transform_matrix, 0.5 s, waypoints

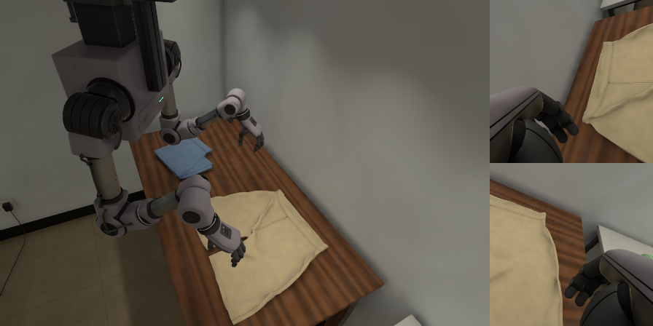R 359 -271 262, -17 -2 -99, 98 13 -17, 52, tips 15 13 124, 23 80 125, 5 80 125, -14 80 122, -35 80 110. L 360 269 262, -17 3 -98, -97 14 18, 52, tips 15 -14 125, 23 -80 126, 5 -81 125, -14 -80 121, -35 -81 110. Base. Camera 466 -750 1015, -9 76 -64, 99 15 4
right matrix: -0.136 0.976 -0.169 0.359 0.991 0.135 -0.018 -0.271 0.005 -0.169 -0.986 0.262; gripper: 0.052; thumb: 0.015 0.013 0.124; index: 0.023 0.080 0.125; middle: 0.005 0.080 0.125; ring: -0.014 0.080 0.122; little: -0.035 0.080 0.110
left matrix: -0.140 -0.975 -0.175 0.360 -0.990 0.136 0.031 0.269 -0.007 0.177 -0.984 0.262; gripper: 0.052; thumb: 0.015 -0.014 0.125; index: 0.023 -0.080 0.126; middle: 0.005 -0.081 0.125; ring: -0.014 -0.080 0.121; little: -0.035 -0.081 0.110
base: 0.000 0.000 0.000

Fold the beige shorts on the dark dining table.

right matrix: -0.140 0.975 -0.169 0.361 0.990 0.140 -0.018 -0.270 0.006 -0.170 -0.985 0.263; gripper: 0.051
left matrix: -0.144 -0.975 -0.168 0.360 -0.990 0.141 0.028 0.269 -0.003 0.171 -0.985 0.263; ring: -0.014 -0.081 0.122; little: -0.036 -0.081 0.110
base: 0.007 0.123 -0.298
